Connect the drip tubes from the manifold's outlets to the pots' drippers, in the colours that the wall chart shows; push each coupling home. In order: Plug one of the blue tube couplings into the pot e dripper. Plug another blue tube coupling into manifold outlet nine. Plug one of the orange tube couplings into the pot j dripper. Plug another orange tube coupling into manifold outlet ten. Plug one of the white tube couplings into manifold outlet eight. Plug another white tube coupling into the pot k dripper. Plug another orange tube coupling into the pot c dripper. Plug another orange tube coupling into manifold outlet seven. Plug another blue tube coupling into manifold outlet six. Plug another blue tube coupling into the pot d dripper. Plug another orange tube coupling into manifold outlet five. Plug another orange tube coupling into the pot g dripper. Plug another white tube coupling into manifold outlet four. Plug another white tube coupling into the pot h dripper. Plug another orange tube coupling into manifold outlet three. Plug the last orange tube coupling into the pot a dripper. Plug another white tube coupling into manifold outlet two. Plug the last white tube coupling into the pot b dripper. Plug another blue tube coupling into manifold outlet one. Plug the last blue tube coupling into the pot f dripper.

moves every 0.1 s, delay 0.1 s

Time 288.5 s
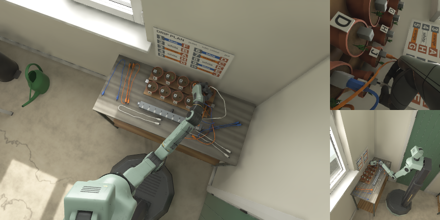C576 R566843372579539547450497586000t522541629i525566631m508554576r486552568e482843261

hold
hold
hold
R500502500t502517492i502483490m500500501r500499501
R500506500t504524486i505476483
R500509500t504526485i505475482
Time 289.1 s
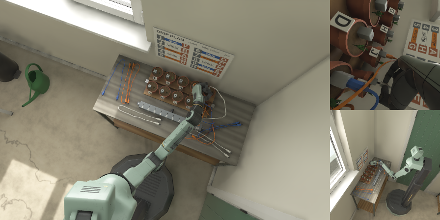C576 R566843372579539547450497586000t522542629i526567632m508554576r486552568e482843261

R500509500r500500499
Rm500500499
Rt505526484
hold
hold
hold
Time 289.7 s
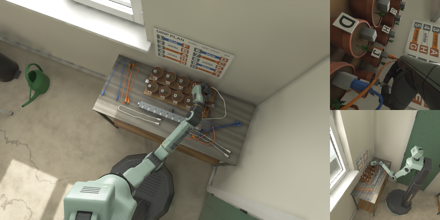C576 R567844372579539547450497586000t521542629i524567632m508554576r486551568e481843261

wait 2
R500505500
R501507500
R501510500
R502514499
R502517498
R502517498
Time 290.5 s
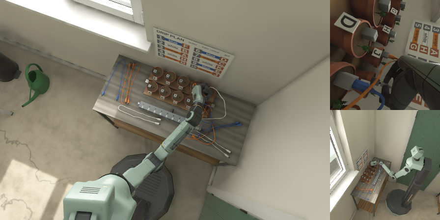C576 R567845372579538548450497586000t521543628i524567632m508554576r486551568e481843261

hold
hold
hold
R501507501
R500504502t506525485
R500503502t504518490i504481487m500500503r500499502
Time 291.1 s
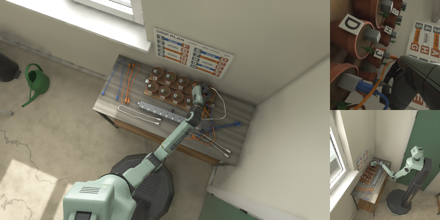C576 R566846372579539547450497586000t520543628i524567632m508554576r486551568e481844261

Rt503505497i501496495m500499507r500497507
Rt502495500i499507498m500497510r500498508
Rt502494500i499509499m500499510r500499507
Rt502493501i499509500m500498505r500500506
R500500501t500496501i499507501m500500503
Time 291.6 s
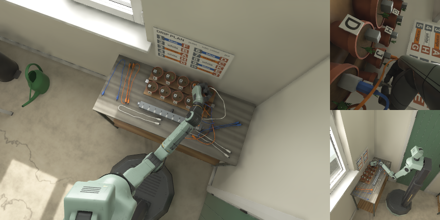C576 R567847372579540547450497586003t522539628i524572630m508551586r486549576e481844261

Rt500499500m499501502
R499499500t499498500i499505500
R496497498t500498500m500501501
R492493496
R489487493i500501500
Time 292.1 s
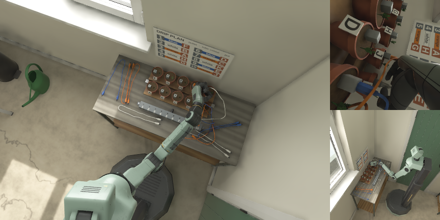C576 R565846372579539547450497586013t522534629i523582630m508552590r486549579e480844260

R487482492
R488482493i500499500
R491484495
R495492497i500499500
R499498499i500498500
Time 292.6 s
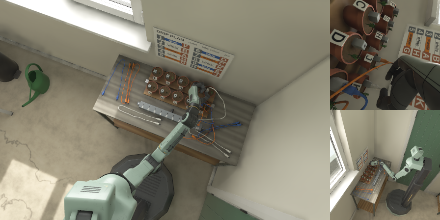C576 R560838369579539547450497586014t522534629i523581630m508552590r486549579e478845258

hold
hold
hold
hold
R499491496500501503500
R498482491500502506500
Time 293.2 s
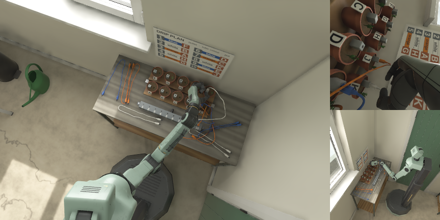C576 R560837368579539547450497586013t522534629i523579630m508552590r486549579e478845258

R497474486501503510500
R496470482501503513500
R495469479500504515500
R495472477500505516500
R495477477500505516500
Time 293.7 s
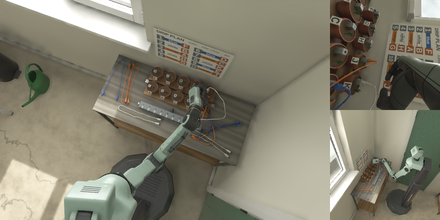C576 R557824360572554543456487589013t522534629i523579630m508552590r486549579e482844260

R494482477500505517500
R493488477499505517500
R494492477498505517500
R493497478498506517500
R493500477498506517500
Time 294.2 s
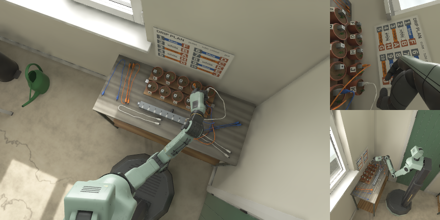C576 R553816346556574537471476593013t522534629i523579630m508552590r486549579e489841261

R492504477498505517500
R492507477498505517500
R492511477497506517500
R492514478497506517500
R491518478497506517500
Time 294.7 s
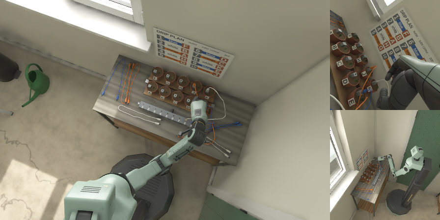C576 R548820333533590529489473596013t522534629i523579630m508552590r486549579e491841257

R490521477496506516500
R490523477496506516500
R490526477496506516500
R489530478496506516500
R489534478496506516500
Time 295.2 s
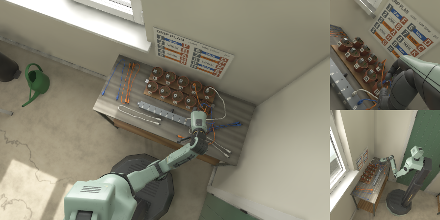C576 R541834319504598520511479597013t522534629i523579630m508552590r486549579e485845248

R489537478496505516500
R489539478495505515500
R489541480495506514500
R490541481496505513500
R491538483497504511500
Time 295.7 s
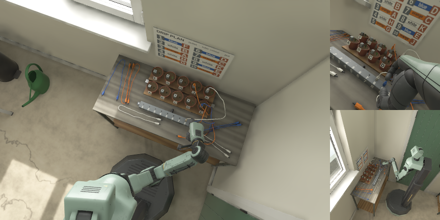C576 R533856307477596514525492596013t522534629i523579630m508552590r486549579e475850240

R493533486497504509500
R495525490498503507500
R496517494498502505500
R498509497
hold
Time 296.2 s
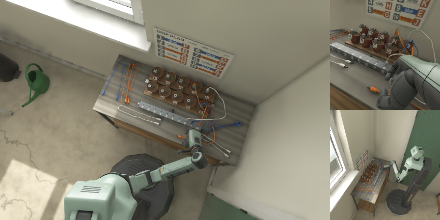C576 R530869301465593512531500595013t522534629i523579630m508552590r486549579e470851237

hold
hold
R495505501500499500500
R490510503500498500500
R486515504
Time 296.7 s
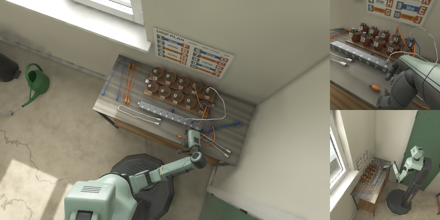C576 R528872301464593511530500595013t522534629i523579630m508552590r486549579e469851237

R487518504500498499500
R491519503
R497516501
R499512500
R500509500
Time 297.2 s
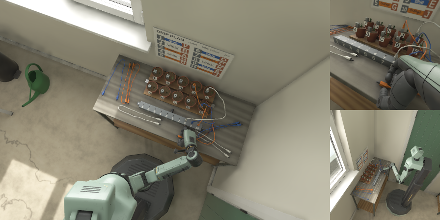C576 R523881302465593510528500596013t522534629i523579630m508552590r486549579e463852235

hold
R500504500i500499501
Rt499504501i500496501
hold
Ri501495500
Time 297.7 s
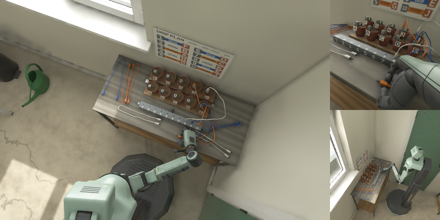C576 R524881302465593510528500596010t523535628i523577630m508552590r486549579e463852235

Rt499503500i501495500
Ri501495500
Ri500496500
Rt499502501i500496501
Rt499503501i500496501
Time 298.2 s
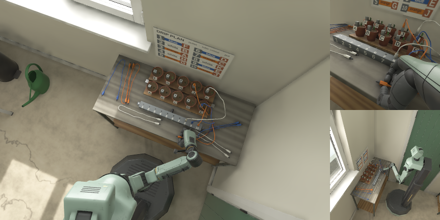C576 R524882302465593510528500596004t523538628i524570630m508552590r486549579e463852235

Rt499503501i501496501
Rt499500500i500499500
R499504500t499503499i500497498m500500498r500500499
Rt500506497i501494496m500499496r500500496
Rt500509497i501492496
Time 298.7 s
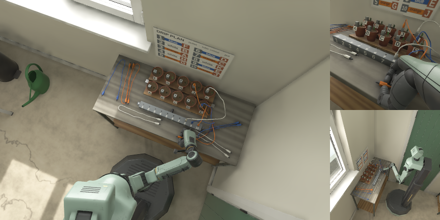C576 R524882302465593510528500596001t523539628i525568630m508552589r486549579e463852235

R500502500t500508497m500500496r500500496
R500497500t500509498i501492497m500500496r500500497
R500491500t500509497m500500496r500500497
R500481501t500508498m500500496r500501497
R500476500t500504498i501495498m500500496r500501497
